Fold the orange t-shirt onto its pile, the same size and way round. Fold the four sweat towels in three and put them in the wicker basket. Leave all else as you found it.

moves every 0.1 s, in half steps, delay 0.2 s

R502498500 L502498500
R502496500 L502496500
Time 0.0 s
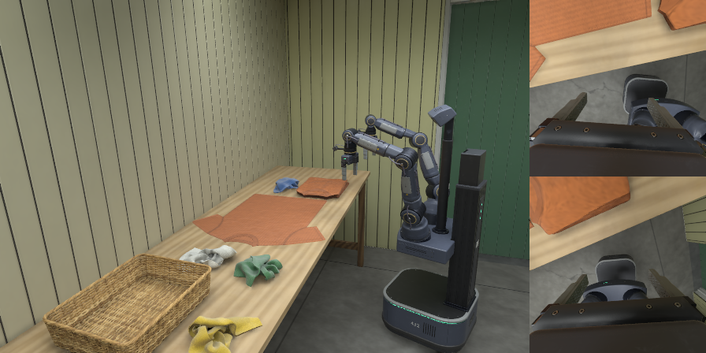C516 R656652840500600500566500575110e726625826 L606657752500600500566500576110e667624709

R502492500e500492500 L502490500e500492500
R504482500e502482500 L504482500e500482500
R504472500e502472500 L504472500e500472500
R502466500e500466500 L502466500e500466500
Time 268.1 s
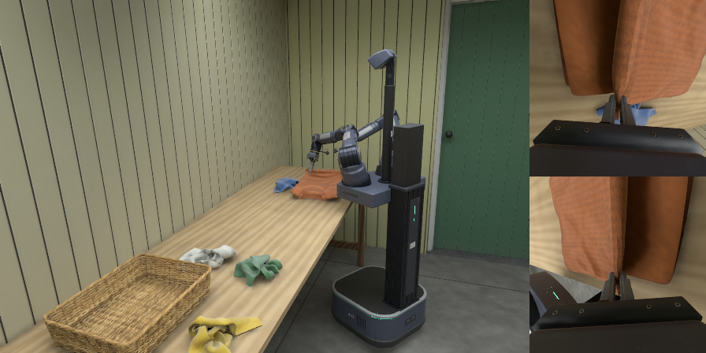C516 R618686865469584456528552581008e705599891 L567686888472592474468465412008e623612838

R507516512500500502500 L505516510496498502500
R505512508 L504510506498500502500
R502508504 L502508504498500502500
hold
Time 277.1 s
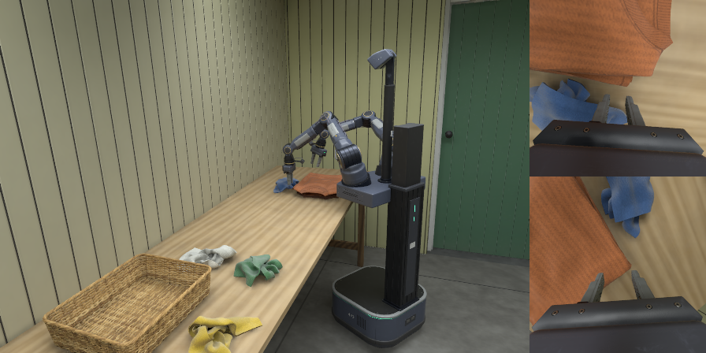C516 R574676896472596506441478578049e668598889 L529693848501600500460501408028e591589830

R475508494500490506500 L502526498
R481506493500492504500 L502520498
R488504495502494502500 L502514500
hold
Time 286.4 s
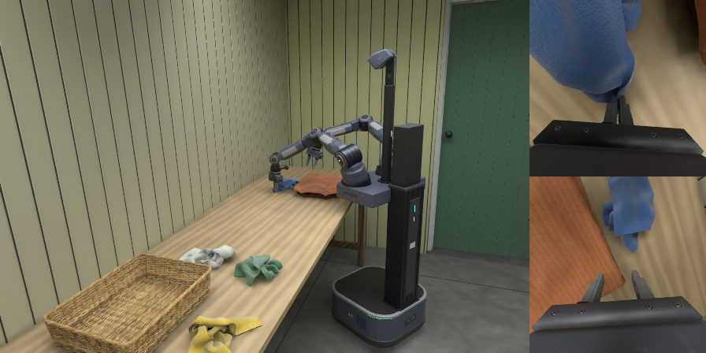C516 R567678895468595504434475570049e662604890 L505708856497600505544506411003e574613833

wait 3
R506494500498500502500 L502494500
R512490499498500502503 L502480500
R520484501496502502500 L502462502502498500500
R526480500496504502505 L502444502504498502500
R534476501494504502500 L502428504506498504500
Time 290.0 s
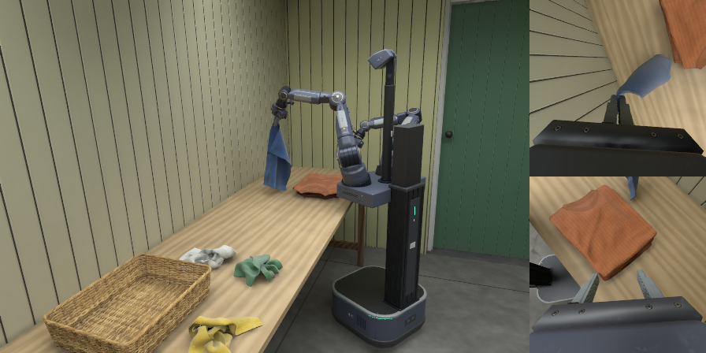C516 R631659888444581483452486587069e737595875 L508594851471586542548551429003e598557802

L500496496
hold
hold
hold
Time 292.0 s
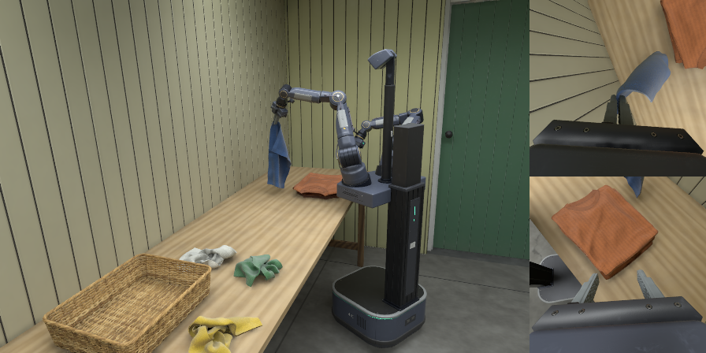C516 R633659888444581482452486587069e739596874 L508592850470585544548553430003e599557801

hold
hold
hold
hold
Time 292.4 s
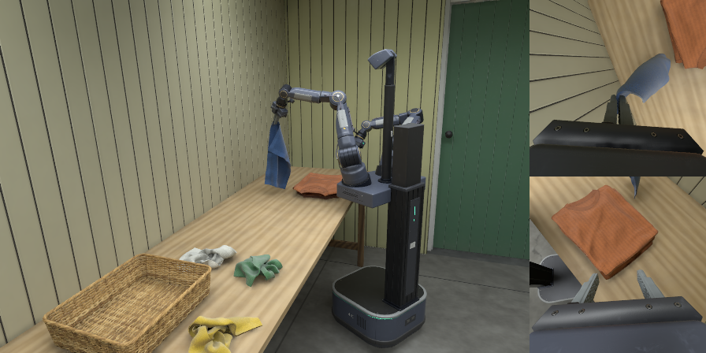C516 R633659888444581482452486587069e739596874 L508592850470585544548553430003e599557801

hold
hold
hold
hold
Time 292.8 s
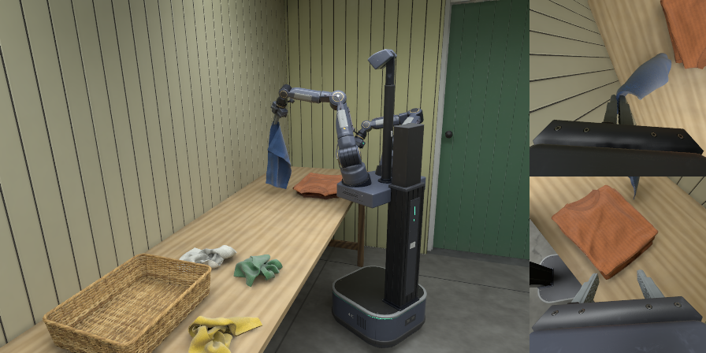C516 R633659888444581482452486587069e739596874 L508592850470585544548553430003e599557801

hold
hold
hold
hold
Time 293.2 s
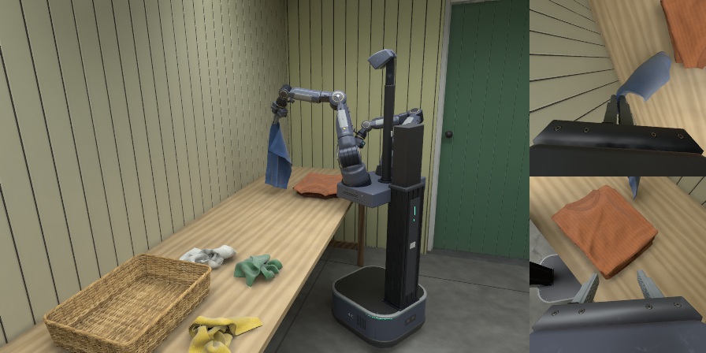C516 R633659888444581482452486587069e739596874 L508592850470585544548553430003e599557801

hold
hold
hold
hold
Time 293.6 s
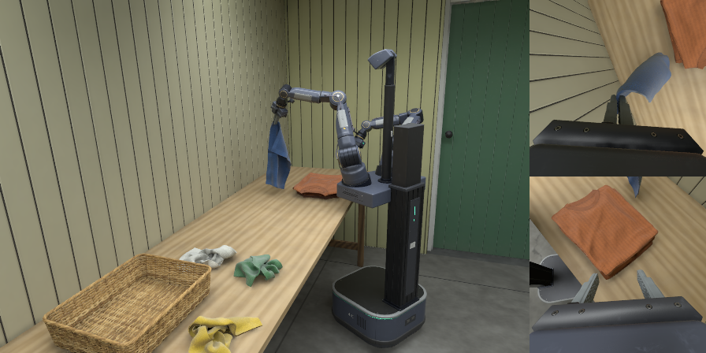C516 R633659888444581482452486587069e739596874 L508592850470585544548553430003e599557801

hold
hold
hold
hold
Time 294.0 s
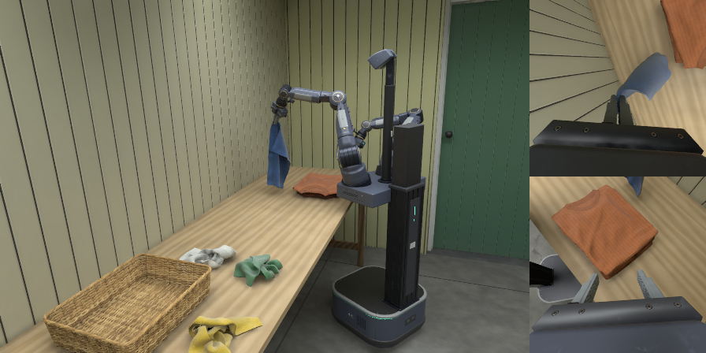C516 R633659888444581482452486587069e739596874 L508592850470585544548553430003e599557801

hold
hold
hold
hold
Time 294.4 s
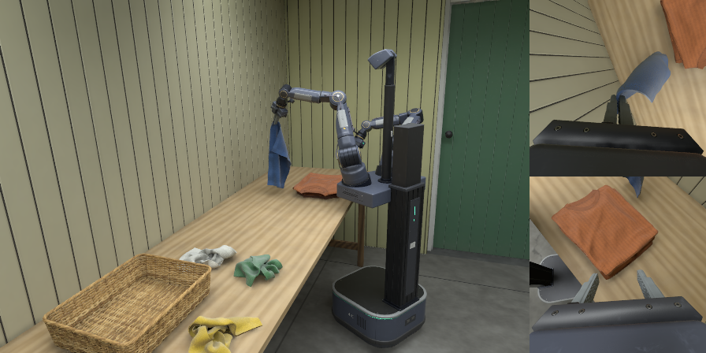C516 R633659888444581482452486587069e739596874 L508592850470585544548553430003e599557801

hold
hold
hold
hold
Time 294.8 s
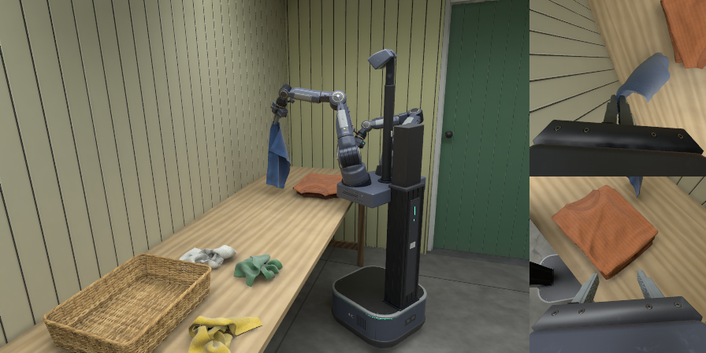C516 R633659888444581482452486587069e739596874 L508592850470585544548553430003e599557801

hold
hold
hold
hold
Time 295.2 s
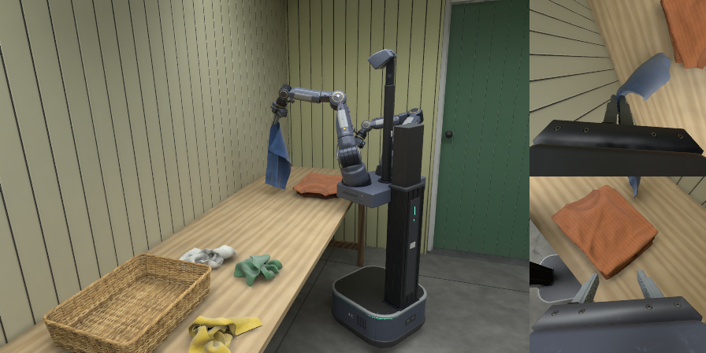C516 R633659888444581482452486587069e739596874 L508592850470585544548553430003e599557801

hold
hold
hold
hold
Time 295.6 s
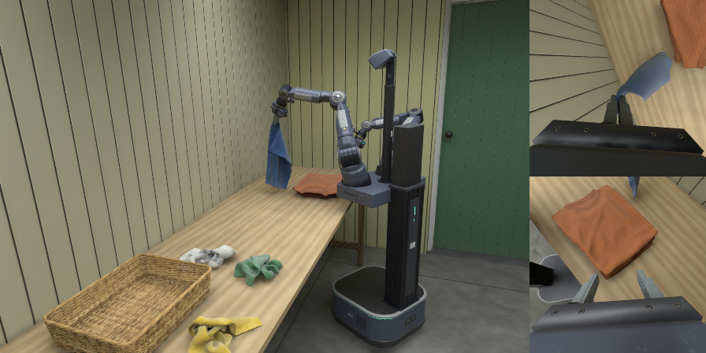C516 R633659888444581482452486587069e739596874 L508592850470585544548553430003e599557801

hold
hold
hold
hold
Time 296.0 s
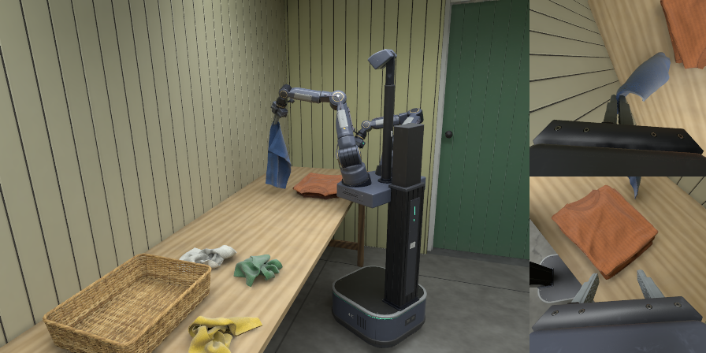C516 R633659888444581482452486587069e739596874 L508592850470585544548553430003e599557801

hold
hold
hold
hold
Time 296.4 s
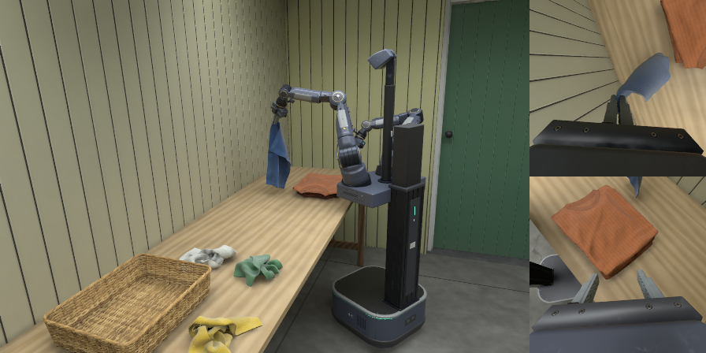C516 R633659888444581482452486587069e739596874 L508592850470585544548553430003e599557801

hold
hold
hold
hold
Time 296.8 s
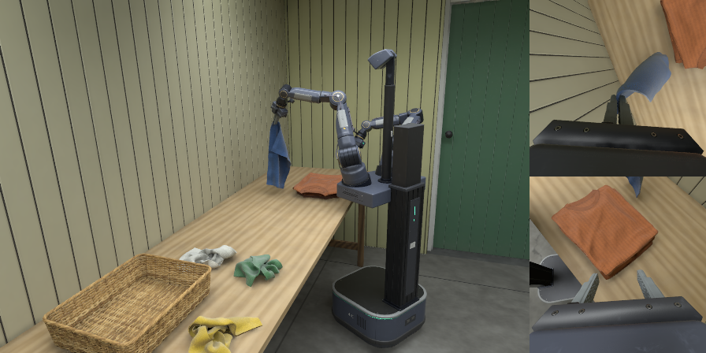C516 R633659888444581482452486587069e739596874 L508592850470585544548553430003e599557801

hold
hold
hold
hold
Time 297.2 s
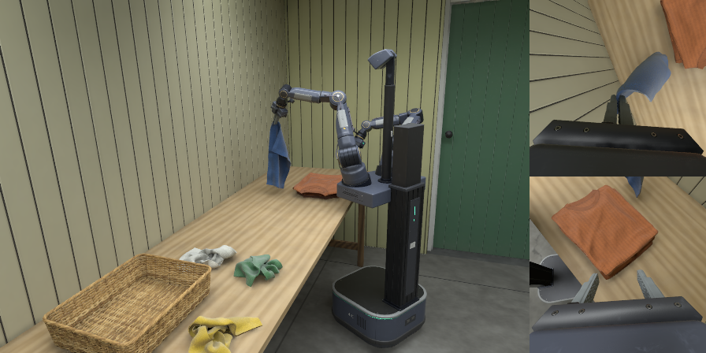C516 R633659888444581482452486587069e739596874 L508592850470585544548553430003e599557801

hold
hold
hold
hold
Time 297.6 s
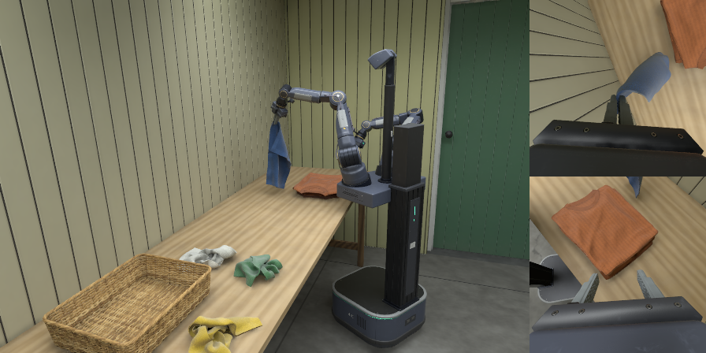C516 R633659888444581482452486587069e739596874 L508592850470585544548553430003e599557801

hold
hold
hold
hold
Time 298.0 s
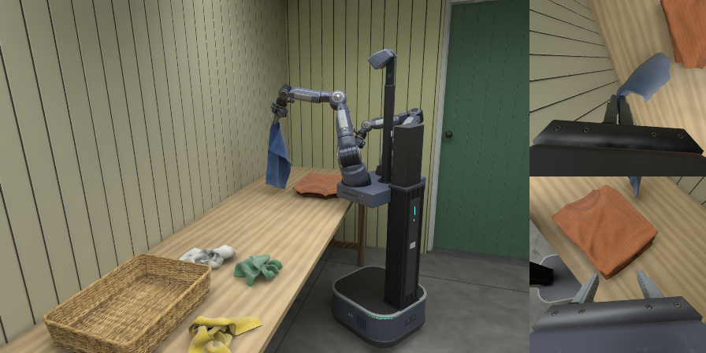C516 R633659888444581482452486587069e739596874 L508592850470585544548553430003e599557801

hold
hold
hold
hold
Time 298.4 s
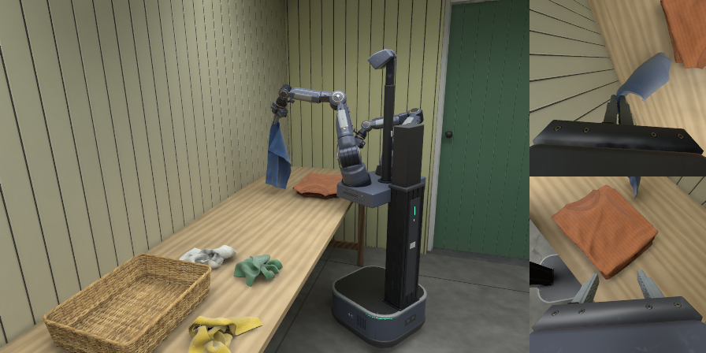C516 R633659888444581482452486587069e739596874 L508592850470585544548553430003e599557801

B499505504
B498514513
B497526524
R495496492 B496537534
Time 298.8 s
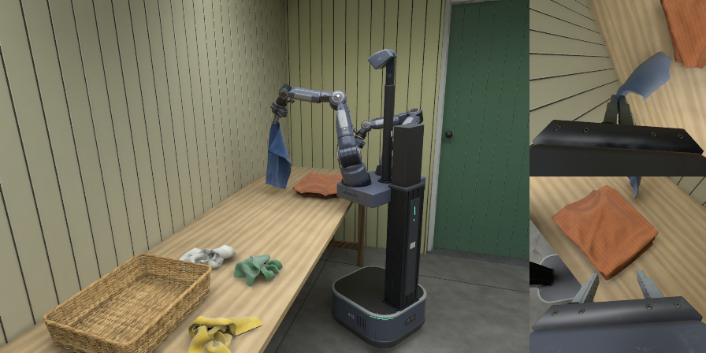C516 R631659887444580482452486587069e738596874 L507592849470585543548553430003e598557800

B494546542
B493554550
B492560555
B490566561
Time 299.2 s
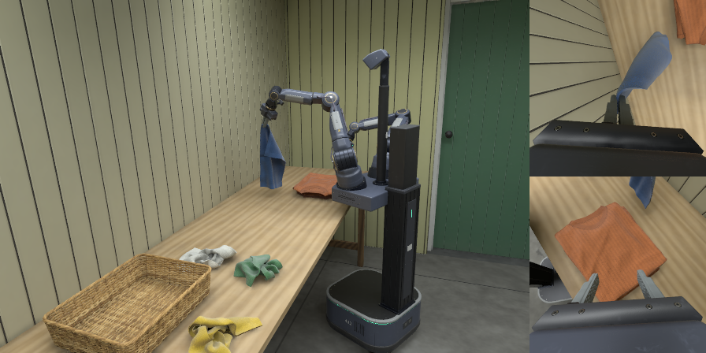C516 R607659872446581476443486581069e718595871 L487592821466585540555553435003e585556785

B489568563
B489568564
B490569565
B490565561
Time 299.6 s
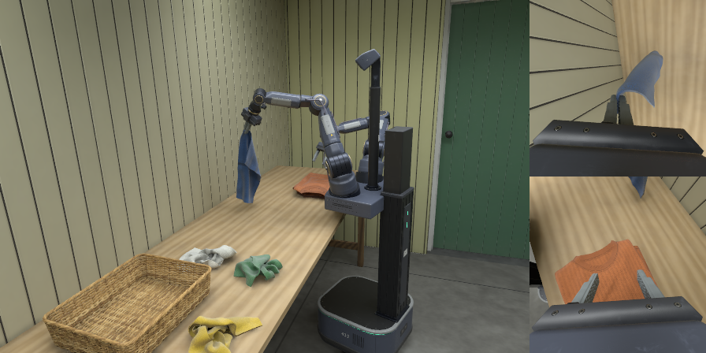C516 R571659843451581467430486570069e682595861 L462592772459585534566553446003e566556755

L502498498 B491560555
L506496504500498500500 B492555551
B494545542
B496537535
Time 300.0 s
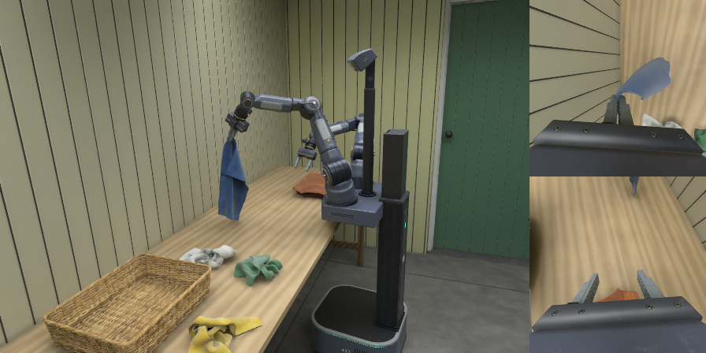C516 R541659808457581459419486557069e646595845 L446592719454585526574553458003e551556719

B497526524
B498515514
hold
hold
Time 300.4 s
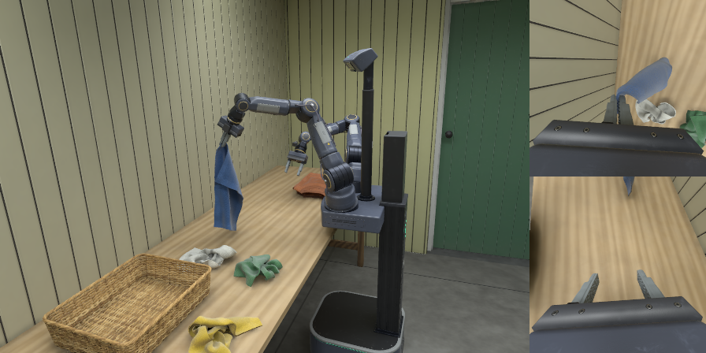C516 R528659788461581456414486549069e627595833 L441592691452585522578553466003e545556698

hold
hold
hold
hold
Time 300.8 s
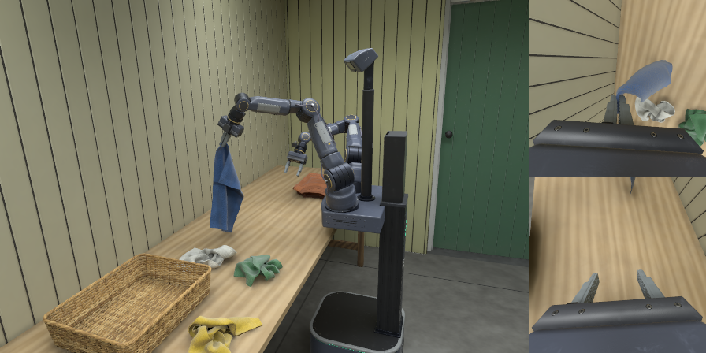C516 R528659788461581455414486549069e625596832 L441592691452585521578553466003e544557696

hold
hold
hold
hold
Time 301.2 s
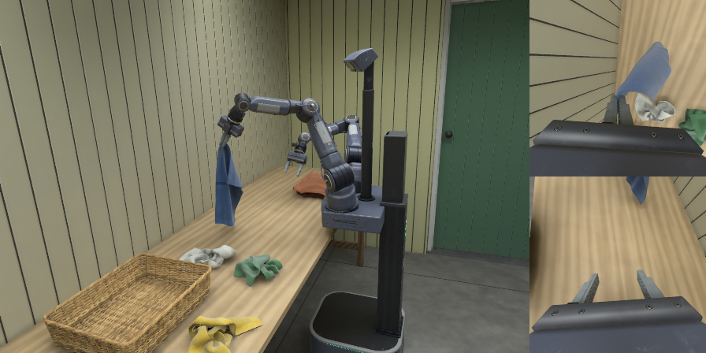C516 R528659787461581455414486549069e625596832 L441592690452585521578553466003e544557696

hold
hold
hold
hold
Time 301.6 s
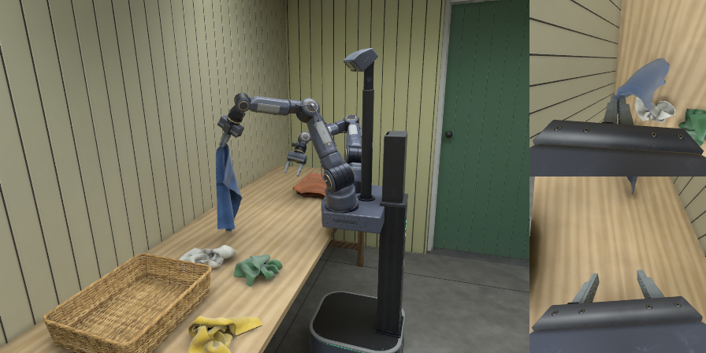C516 R528659787461581455414486549069e625596832 L441592690452585521578553466003e544557696

L504498498500502500500
L506498500500506500500
R502496498498500500500 L508498499500508500500
R500496496 L508500499500510500500
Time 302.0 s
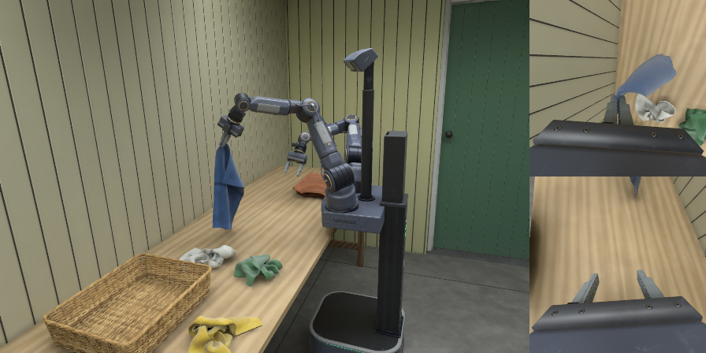C516 R528659788461581455414486549069e625596832 L442592690452585522577553465003e544556696

R500494496 L510500501500512498500
R500494496498498500500 L512500501498514498500
R502494496 L514498503498516500500
R502496496496500500500 L516498505498518500500
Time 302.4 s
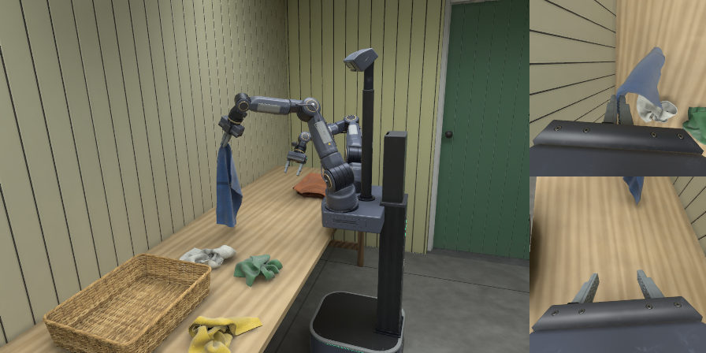C516 R528658787461580454414486549069e625596832 L443592691454585525575552459003e545556694

R500494496496500500500 L516498503498522498500
R498494496496498500497 L518500503498524498500
R498494494496498500497 L520500505498526498500
R497494492 L523500506496528498500
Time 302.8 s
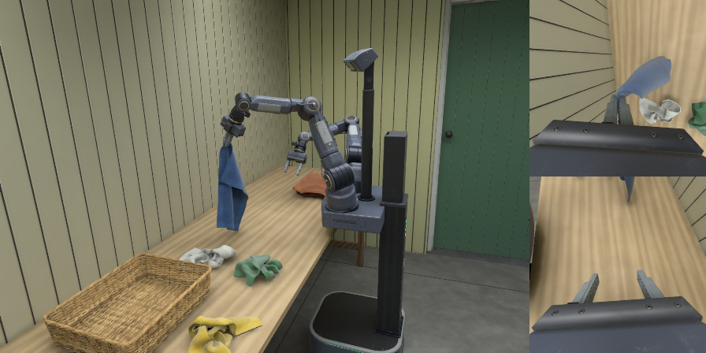C516 R527657787462579452413487549069e625597832 L446592692459586529568551448003e546554692

R497492492496500502500 L523498506496528498500
R497492492496498502500 L523500506498528498500
R498492494496498500500 L522500504498528498500
R495492492496498500500 L522500504498530498500
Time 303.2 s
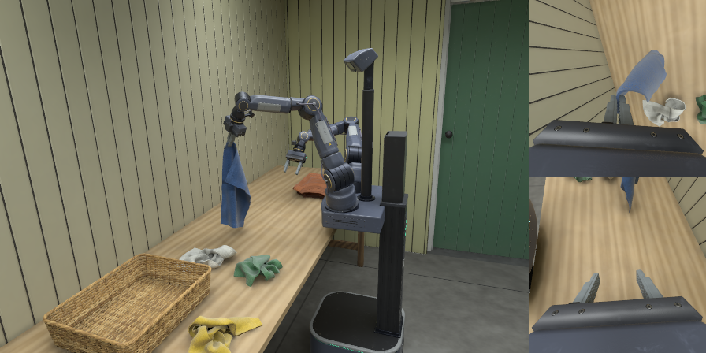C516 R526656786461577449413488548066e625598833 L450592694466587535557549434003e546553689

R495492492494500500500 L523500506496530498500
R495494490 L523500506496528498500
R495494492496498500500 L523498506498528500500
R495492490496498502497 L525500506498530500500
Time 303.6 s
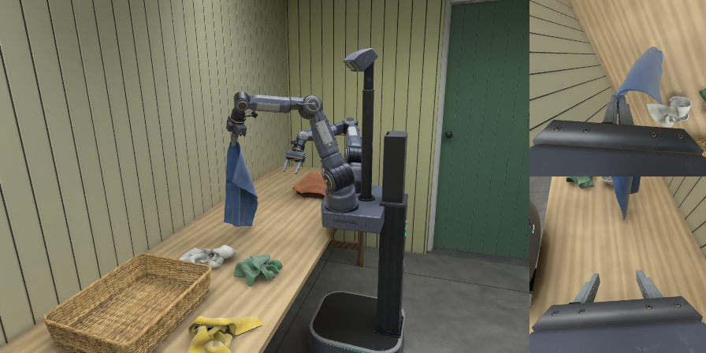C516 R525655785462575446413490548066e624600833 L454592696475589539543546422003e546552685

R495492490496498502500 L525500506498528498500
R495494490496498500500 L525500508496528498500
R495494492494498500500 L523500506496530498500
R495494492 L523500506496530498500
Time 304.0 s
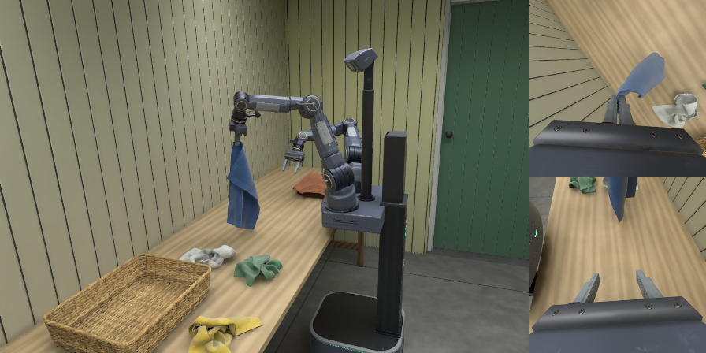C516 R524654783462573444412490547066e623601834 L459592697483590541527544414003e546551683

R493494490496500500500 L525500506498528498500
R493494488496500500500 L525500506498528498500
R493494490494498500500 L525500506498528498500
R493494490 L525500506496530498500
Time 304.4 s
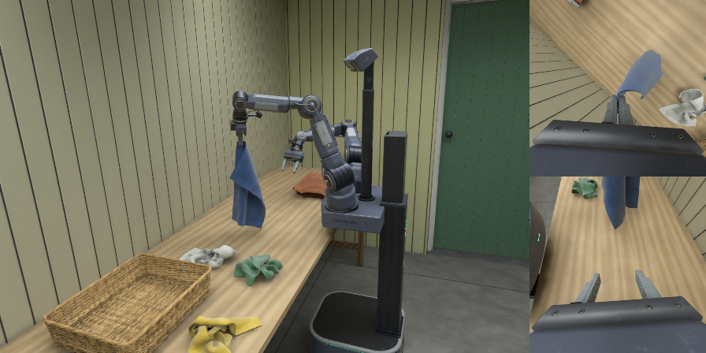C516 R523653782462571441412492547063e621603835 L464593699493591542509542410003e545551682

R493494490496498500497 L525500506496530498500
R495494488496500502500 L523500506498528498500
R493494490496500502500 L523500506498528498500
R493494490496498500500 L525500506498528498500
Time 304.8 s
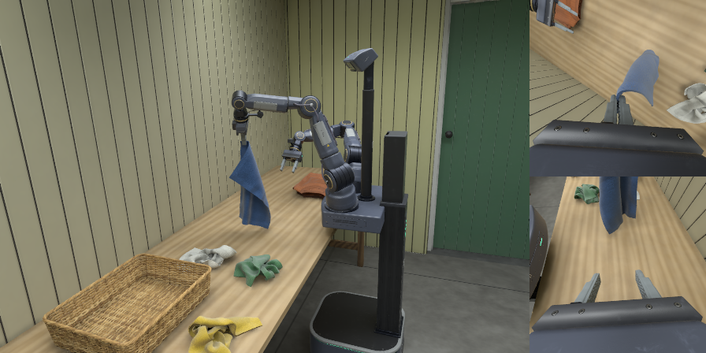C516 R521652780463569438411493546063e619604835 L468593701503592539490540409003e544551682

R493494490494498500500 L525500506496528500500
R493496488 L525502506496528500500
R493496488496498500500 L525502508498528500500
R491494489496498500500 L523502506498528502500
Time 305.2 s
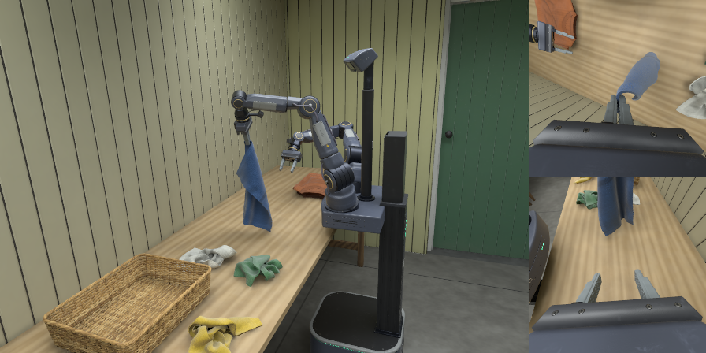C516 R519651778463567436411494545060e617606836 L473593703511593536472538412003e544552682

R491494489494498500500 L521504507498528502500
R491494487494498502500 L523506506498528502500
R491496487 L523508508498526502500
R489496487496498500500 L523506508498526502500
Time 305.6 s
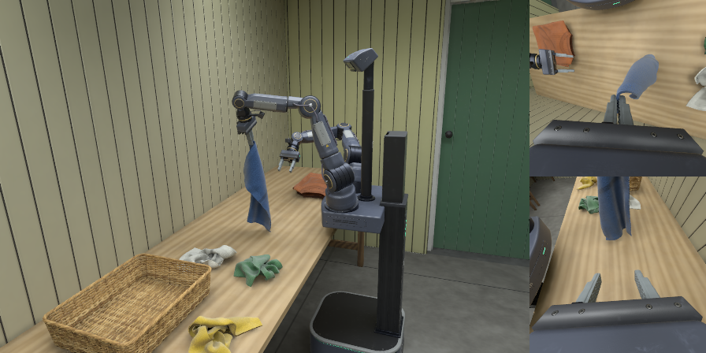C516 R517650776463564433410496544060e615607836 L477594705517593532454536418003e545551682

R489496487494498500500 L523508508498526502500
R489496487494498500500 L523512508498528502500
R489494485496500502500 L523512508498528504500
R487494485496500502500 L523512508498526504500
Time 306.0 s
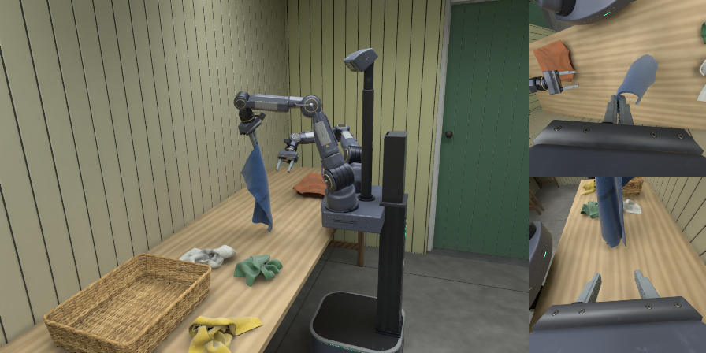C516 R515650774464561430410497543060e611610837 L481596707521594527440534428003e546551682

R487496483494498500500 L523514508498526502500
R487496485494498500500 L523514508498526502500
R487496485496498500500 L521516508498528502500
R487494485496498502500 L521514508498526502500
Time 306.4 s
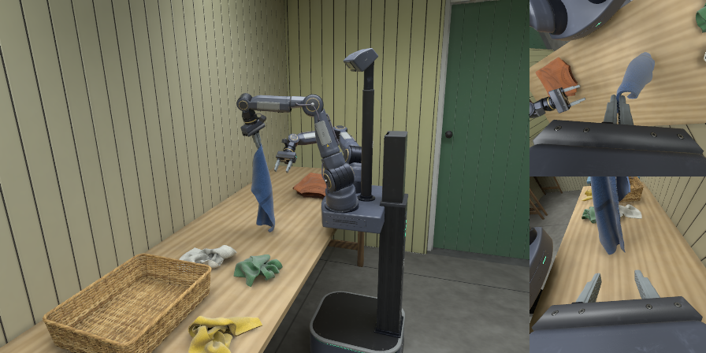C516 R512649771464559427409498542060e608611837 L486599709524595521426532441003e549550683

R487494485496498502500 L521514508498524502500
R487496485496500500500 L519514509498522502500
R487496485496500500500 L519512507500522502500
R489496485496498500500 L517512507500520502500
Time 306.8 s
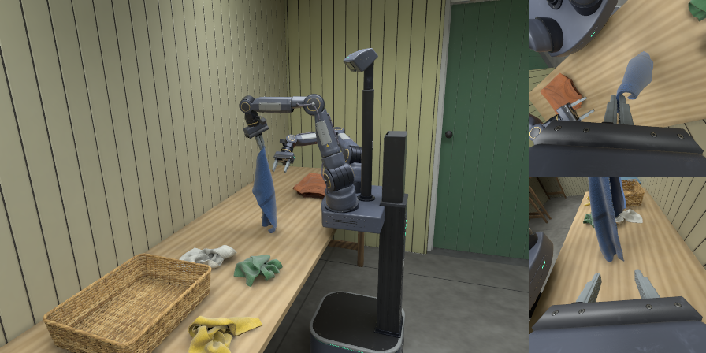C516 R509648768465556425409498541060e604613837 L490603711525595516416530455003e551550683

R489498487496498500500e486518501 L517512507498520502500
R489498489 L517512507498518502500
R491496489498500502500 L514512505498516502500
R491496489498500502500 L512510503500516502500
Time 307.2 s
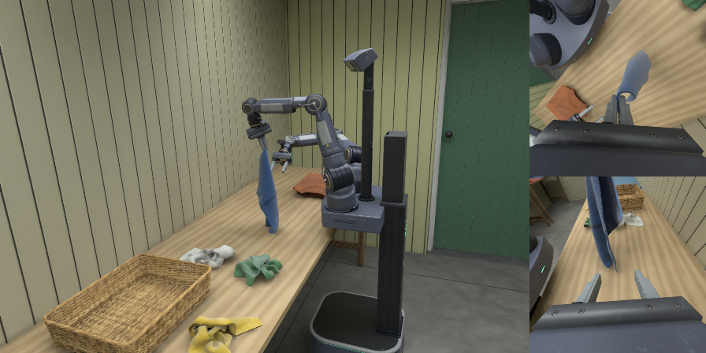C516 R506648766465554423409499541060e601615837 L493606713526596511410528467003e552549684

R493498488496498500500 L512510505500516500500
R491498491 L512508505500514500500e505502512
R493498490498500500500 L510508503498512502500e507502516
R493498490 L510506503498510502500e509502517
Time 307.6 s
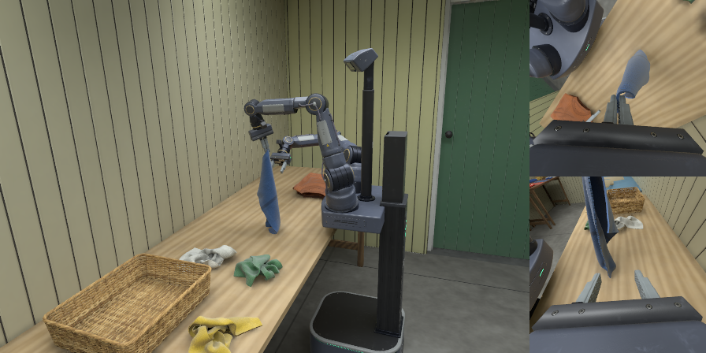C516 R504648764466552422408500540060e598617836 L495608715527596507407528477003e554549684

R495498490498500500500 L510506501500510502500e507502518
R495498492 L508506501500510500500e505504516
R498498494 L506504502500508500500e503504512
R498498494498500502500 L506502502500506500500
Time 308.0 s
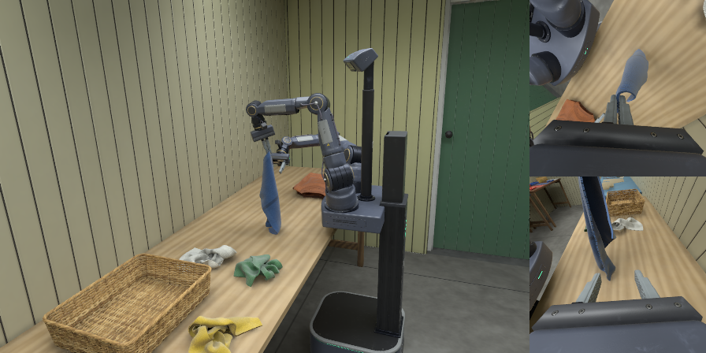C516 R502647763466551421408500540060e596618836 L497610716526596505405526484003e556549687

R498498494 L506502500500506502500
R498498496 L504502500
L504500500500502500500
hold
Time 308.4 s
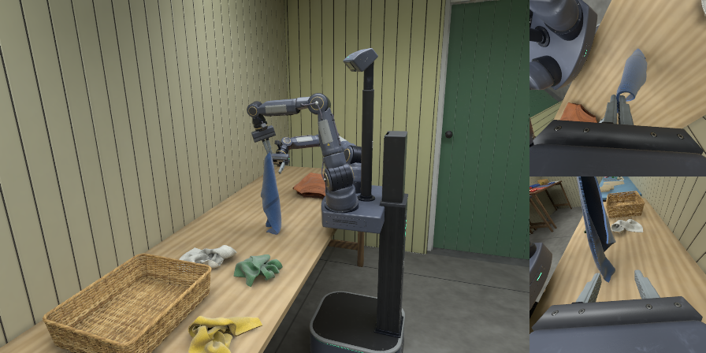C516 R501647762465550421408500540060e595619836 L498611717525597503404526488003e557550688

R502498496
hold
hold
hold
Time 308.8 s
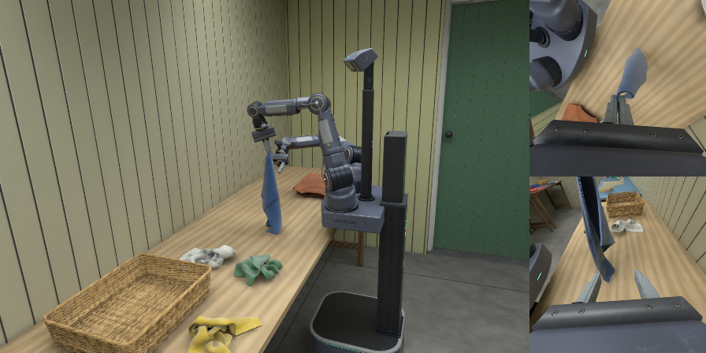C516 R501647762465550421408500540060e595619836 L498611717526597503404526489003e557550688

hold
hold
hold
hold
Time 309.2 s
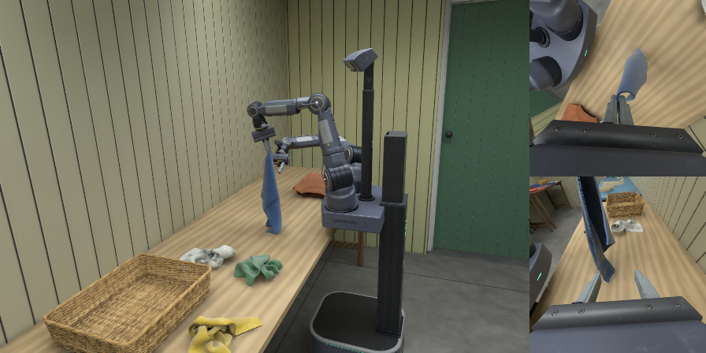C516 R501647762465550421408500540060e595618836 L498611717526597503404526489003e557550688

hold
R501492490500500500497
R503486482500502500495
R506478469502504500500
